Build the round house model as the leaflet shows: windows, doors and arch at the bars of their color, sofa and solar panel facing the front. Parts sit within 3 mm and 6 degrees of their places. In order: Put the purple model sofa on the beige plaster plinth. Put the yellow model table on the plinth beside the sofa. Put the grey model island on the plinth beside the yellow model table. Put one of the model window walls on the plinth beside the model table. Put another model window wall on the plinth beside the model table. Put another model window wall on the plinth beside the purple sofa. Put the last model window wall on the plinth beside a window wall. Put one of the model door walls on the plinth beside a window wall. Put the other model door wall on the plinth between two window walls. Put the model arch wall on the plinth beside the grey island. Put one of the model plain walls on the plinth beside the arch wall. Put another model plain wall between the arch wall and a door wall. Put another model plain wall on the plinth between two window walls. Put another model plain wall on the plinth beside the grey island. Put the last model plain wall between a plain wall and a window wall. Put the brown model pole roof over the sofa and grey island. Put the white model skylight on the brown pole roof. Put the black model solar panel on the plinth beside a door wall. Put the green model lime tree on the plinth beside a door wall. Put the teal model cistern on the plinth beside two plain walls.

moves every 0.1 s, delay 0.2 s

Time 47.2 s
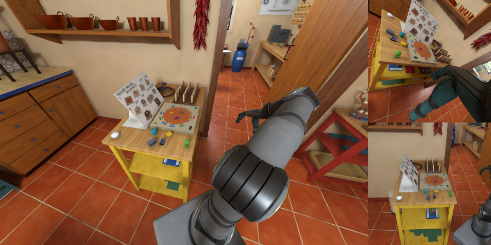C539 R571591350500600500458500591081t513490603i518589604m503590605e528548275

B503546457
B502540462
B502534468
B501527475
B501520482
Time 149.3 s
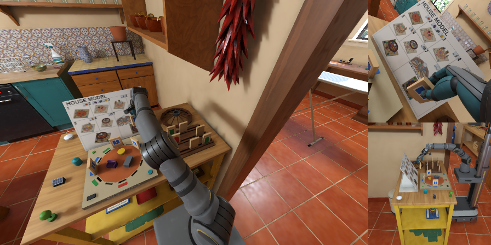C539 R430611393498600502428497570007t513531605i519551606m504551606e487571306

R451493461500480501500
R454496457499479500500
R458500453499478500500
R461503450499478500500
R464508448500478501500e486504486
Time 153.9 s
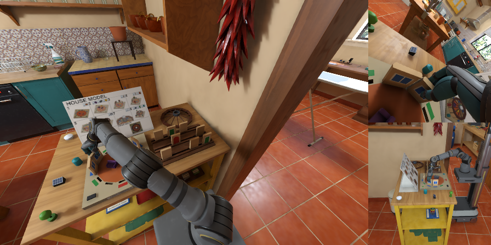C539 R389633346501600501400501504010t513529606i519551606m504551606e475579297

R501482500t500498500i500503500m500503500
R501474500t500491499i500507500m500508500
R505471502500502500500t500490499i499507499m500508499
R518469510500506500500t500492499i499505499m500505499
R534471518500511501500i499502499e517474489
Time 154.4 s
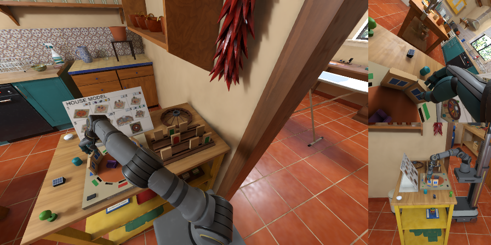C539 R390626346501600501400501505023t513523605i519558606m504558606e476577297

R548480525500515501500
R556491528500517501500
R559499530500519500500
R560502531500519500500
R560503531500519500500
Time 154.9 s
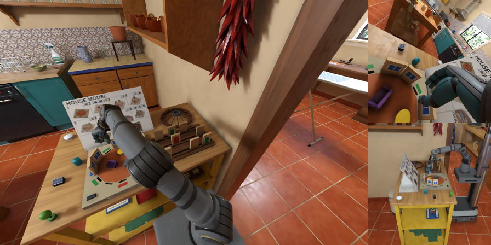C539 R410618356499600501404499527029t513519605i518560605m504560605e486564292

R560503531500519500500
R560503531501519500500e519487495
R559503531501519500500
R559503531500519500500
R559503531500519500500
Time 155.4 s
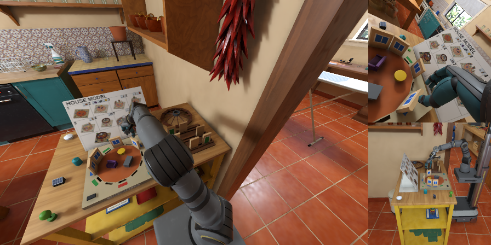C539 R434620368499600501414498552029t513519605i518560605m504560605e495558290

R559503531500519500500
R559503531501519500500
R559503531500519500500e506499505
R559503530500519500500e503501507
R554504528500517500500e500502508
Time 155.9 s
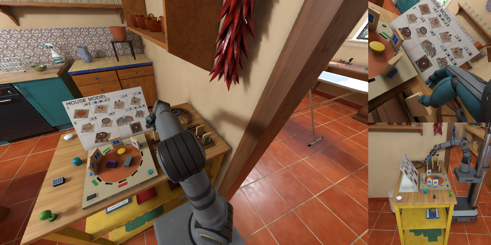C539 R461621382499600502434497575029t513519605i518560605m504560605e502555291

R548503525501515500500
R534502518501511500500
R521501511500507500500
R509500505
R504500503
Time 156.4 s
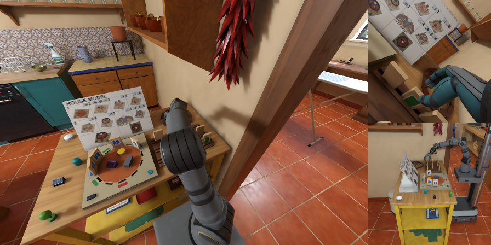C539 R482623393498600503453497588029t513519605i518560605m504560605e503556294

hold
hold
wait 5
R499500500
hold
hold
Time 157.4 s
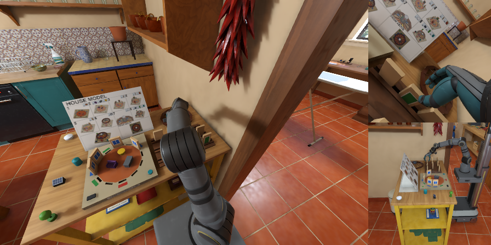C539 R484623394499600503454497589029t513519605i518560605m504560605e503556295

hold
R501508500
R500516499
R500524499
R500527499
R501523500
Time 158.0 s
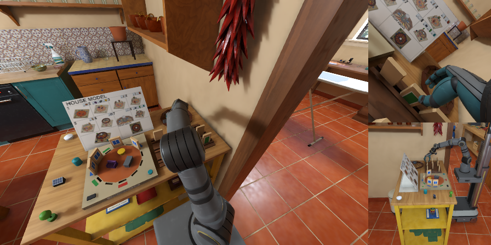C539 R483625393499600503454497589029t513519605i518560605m504560605e502556296

R501516500
R500508500
hold
hold
hold
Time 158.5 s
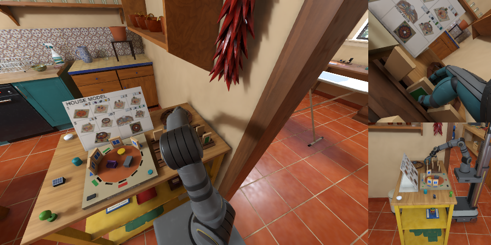C539 R483634393499600503454497589029t513519605i518560605m504560605e502557298

Rt501507500i500496501m500496501
Rt500507501i501496501m499496501
Rt500507501m499496501
R501500501t500508499i501495500m500494499
Rt501511498i500495499m500494499
Rt501510498i500495499m500494498
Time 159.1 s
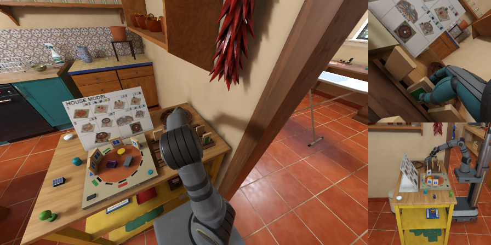C539 R483634393499600503454497589020t513525605i518557606m503557606e502557298

Rt501507499i499494499m500494499
Rt501510498i499496500m500494499
Rt501512497
Rt500513496
Rt500514496i500496499m501495498
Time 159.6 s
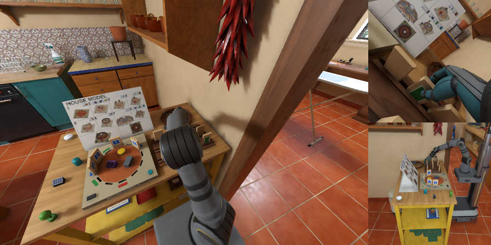C539 R483634393499600503454497589008t514531605i518552606m503551605e502557298

Rt499513496
hold
R500499500
R500491500
R500482500
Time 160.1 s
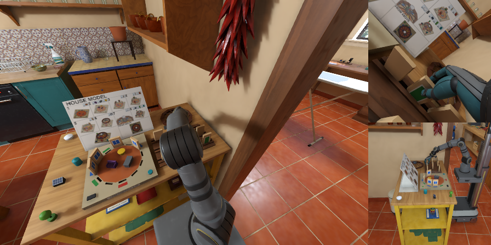C539 R483634393499600503454497589007t513533605i518554607m503552606e502557298

R500472500
R499465500500499500500
R496454496500496500500e506494487
R490448490500492500500e509492485
R483453482500486500500
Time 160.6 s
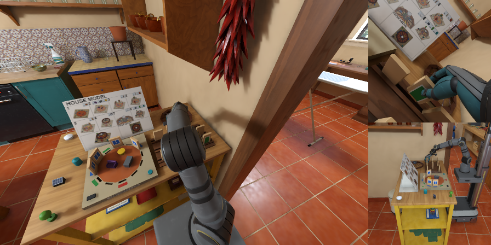C539 R483626393499600503454497589008t513533605i518554607m503552606e503556295

R477465476500482500500
R473479473500479500500
R471489472500477500500
R471495471499477500500
R471497471499477500500
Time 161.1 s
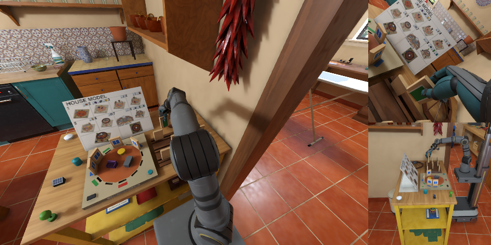C539 R473607383498600503433497574007t513533605i518554607m503552606e510552288

R471497471499477500500
R471497471500477500500
R471496472500477500500
R471496472500477500500
R471497472499478500500
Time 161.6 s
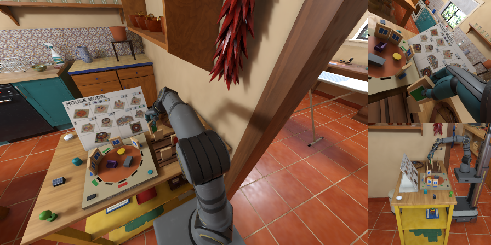C539 R461606372498600502413498549007t513533605i518554607m503552606e512551287

R471497471499478500500
R471497471499477500500
R472496471500477500500
R472497472500477500500
R471496471499478501500e484505501
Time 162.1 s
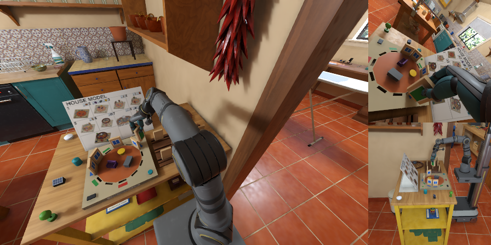C539 R448604358498600501401498515007t513533605i518554607m503552606e509552287

R471497471499478500500
R471496471499477500500
R472496472500477500500
R472497472500477500500
R472497472500478500500
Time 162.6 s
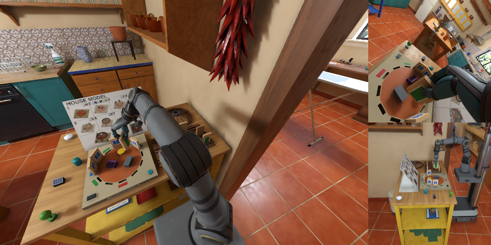C539 R434603345498600500402498480007t513533605i518554607m503552606e503554288

R471497472499478500500
R471496472499478500500
R471497472499477500500
R472497471499477501500
R471500472499477501500
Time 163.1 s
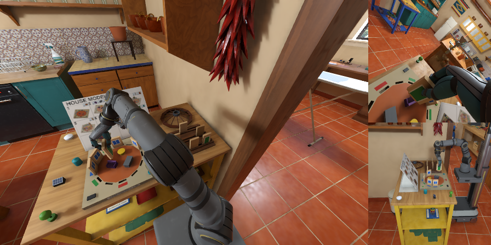C539 R421601332499600499415499447007t513533605i518554607m503552606e494559291

R471510474500478500500
R470524477500480500500
R473541484500484500500
R478552492499489501500e478528503
R485556499
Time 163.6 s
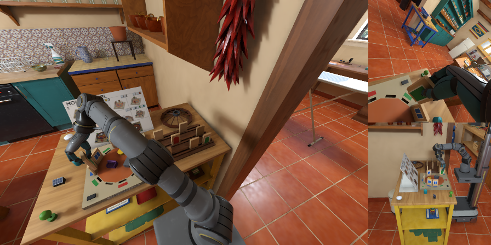C539 R407604320500600499439499421007t513533605i518554607m503552606e482570296

R490551502
R495537503
R499522502
R501509501
R501503501
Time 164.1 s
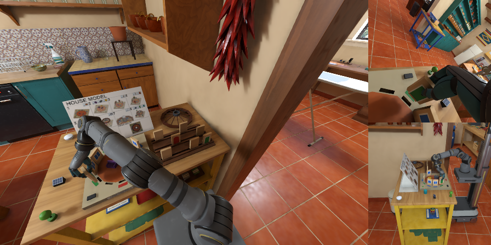C539 R400627318499600498447498415007t513533605i518554607m503552606e475579297

hold
hold
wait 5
R502498501
hold
hold
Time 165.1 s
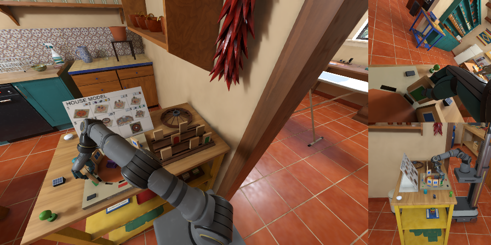C539 R400630318499600498447498415007t513533605i518554607m503552606e475579297

hold
hold
R504500504499497501500
R507500507497496502500
R508500508497496502500
R505500506498497501500
